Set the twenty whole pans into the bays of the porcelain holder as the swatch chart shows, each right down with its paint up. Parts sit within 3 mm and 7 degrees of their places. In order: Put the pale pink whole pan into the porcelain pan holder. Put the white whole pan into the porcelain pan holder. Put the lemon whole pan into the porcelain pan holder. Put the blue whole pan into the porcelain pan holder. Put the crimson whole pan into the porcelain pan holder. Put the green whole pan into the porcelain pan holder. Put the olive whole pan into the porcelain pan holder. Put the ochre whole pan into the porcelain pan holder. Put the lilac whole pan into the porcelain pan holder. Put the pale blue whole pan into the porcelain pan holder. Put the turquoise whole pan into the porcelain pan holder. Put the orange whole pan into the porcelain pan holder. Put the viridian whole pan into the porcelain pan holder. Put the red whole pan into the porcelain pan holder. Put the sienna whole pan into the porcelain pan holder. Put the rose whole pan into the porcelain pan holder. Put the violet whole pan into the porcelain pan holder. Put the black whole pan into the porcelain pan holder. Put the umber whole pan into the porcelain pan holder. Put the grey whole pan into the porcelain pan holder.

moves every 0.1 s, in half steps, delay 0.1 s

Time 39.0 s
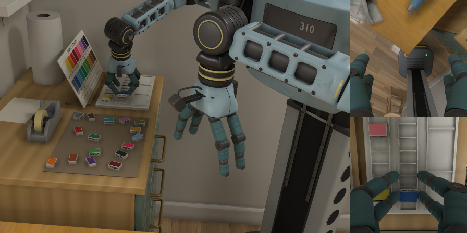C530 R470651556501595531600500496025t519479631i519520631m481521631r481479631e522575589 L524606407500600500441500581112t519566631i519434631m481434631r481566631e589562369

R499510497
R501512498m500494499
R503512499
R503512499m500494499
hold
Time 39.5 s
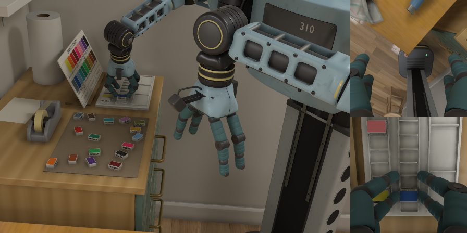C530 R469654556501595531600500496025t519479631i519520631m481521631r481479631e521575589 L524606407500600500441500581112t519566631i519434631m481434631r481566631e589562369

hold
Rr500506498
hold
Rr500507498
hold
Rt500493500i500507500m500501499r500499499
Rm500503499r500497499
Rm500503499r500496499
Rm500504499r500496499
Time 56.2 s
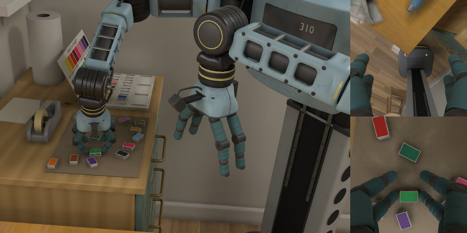C530 R459657480494595531598500521029t519478631i519523631m481522631r481476631e480573531 L524606407500600500441500581112t519566631i519434631m481434631r481566631e589562369

Rt500503499i500495499m500495499r500505499
Rt500504498i500492497m500490497r500509497
Rt500501500i500498500m500497499r500504499
R502496501i500500501
R503482504t500499501m500497499r500504500
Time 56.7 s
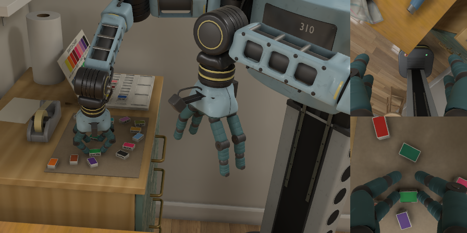C530 R459657480494595531598500521019t519482631i519518630m481521632r481478631e480573531 L524606407500600500441500581112t519566631i519434631m481434631r481566631e589562369

R504466514500502500500t500498500i500503500m500498499r500503499
R508458540t500498500i500502500r500503499
R511458572500504500500i500502500
R514466605500506500500m500497499r500504499
R517472625500508500500
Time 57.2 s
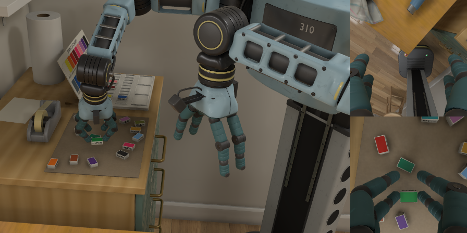C530 R460650490494595530598500519024t519480631i519520631m481522631r481479631e482570543 L524606406500600500441500581112t519566631i519434631m481434631r481566631e590562369

R519476635500508500500
R520478637500508500500m500496499
R519482639501508498500
R520484637503508499500r500504499
R519488630503512499500
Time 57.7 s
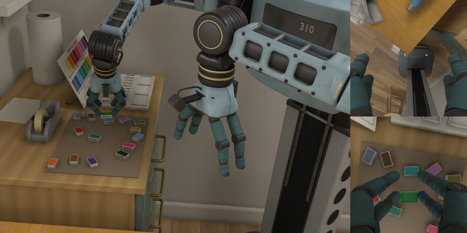C530 R463645518496595530599500513024t519480631i519520631m481522631r481479631e495570569 L524606407500600500441500581112t519566631i519434631m481434631r481566631e589562369

R517490620503514499500m500495499
R517494620503514499500r500505499
R517498625503514499500
R518500632502512501500m500495499e599522562
R520504636502510501500
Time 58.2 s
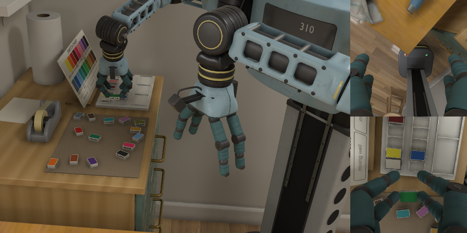C530 R466644543499595531600500504024t519480631i519520631m481522631r481479631e513573585 L524606407500600500441500581112t519566631i519434631m481434631r481566631e589562369

R520506637500508500500
R520510637502508501500
R519514630m500494499e582506525
R516518618502506501500r500506499e566506517
R513524591e544504510
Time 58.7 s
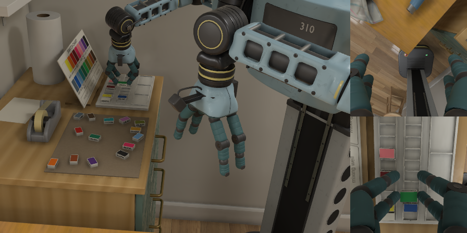C530 R469647571500595530600500499024t519480631i519520631m481521631r481479631e533576593 L524606407500600500441500581112t519566631i519434631m481434631r481566631e589562369

R509526564502504501500m500494498e527504505
R506520535r500506498
hold
hold
hold
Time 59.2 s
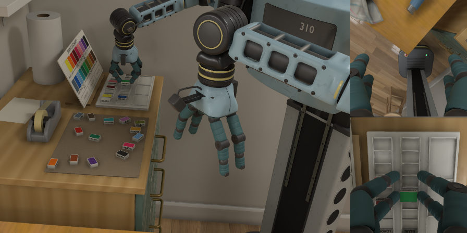C530 R470651579501595531600500497024t519480631i519520631m481521631r481479631e536576593 L524606407500600500441500581112t519566631i519434631m481434631r481566631e589562369

hold
R505502498500502500500
R508508498r500507498
R505512498
R505514498m500493498
R503514499
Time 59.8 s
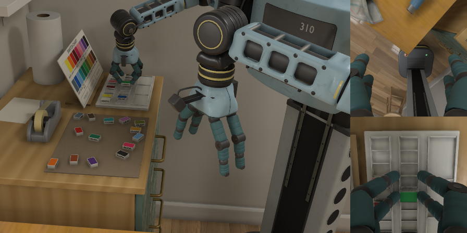C530 R471652579501595531600500496024t519480631i519520631m481521631r481479631e536576593 L524606407500600500441500581112t519566631i519434631m481434631r481566631e589562369

R503512499
R503508499
hold
hold
hold
